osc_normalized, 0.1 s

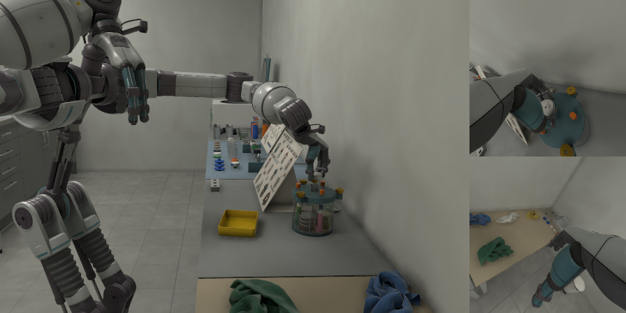R 461 -387 1297, -1 1 -100, 75 -66 -1, 119, tips 21 -14 152, 30 130 154, 6 130 155. L 805 253 1011, 1 0 -100, -38 -93 0, 42, tips 22 -29 153, 33 -91 154, 9 -92 154. Base. Camera 953 -1176 1417, -29 93 -24, 95 30 1

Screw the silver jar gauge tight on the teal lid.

[0.000, 0.000, 0.000, 0.000, 0.000, 0.000, -1.00, 0.000, 0.000, 0.000, 0.000, 0.000, 0.000, 0.000, 0.000, 0.000, 0.000, 0.000, 0.000, 0.005, -0.001, -0.325, 0.54, 0.000, 0.000, 0.000, 0.000, 0.000, 0.000, 0.000, 0.000, 0.000, 0.000, 0.000, 0.000]
